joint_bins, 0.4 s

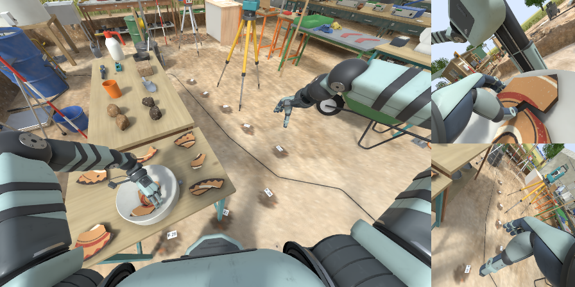R joints 144 50 39 98 53 -10 -41, 546 -319 1093, -8 8 -99, 100 -4 -8, 81, tips 13 -10 103, 18 89 104, 3 90 105, -11 90 102. L joints 110 31 12 95 -2 -70 -137, 325 222 878, -40 -12 -91, 55 76 -34, 35, tips 12 -15 104, 20 -64 105, 5 -62 105, -9 -35 49. Torso joints 766. Base. Head -6 52. Camera 130 -8 1492, 61 -6 -79, -10 -99 0

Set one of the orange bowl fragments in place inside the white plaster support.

128 128 128 128 128 128 128 255 128 128 128 128 128 128 128 128 128 128 128 128 122 109 121 121 122 106 112 64 128 128 128 128 128 128 128 128 128 128 128 128 128 128 128 128 128 128
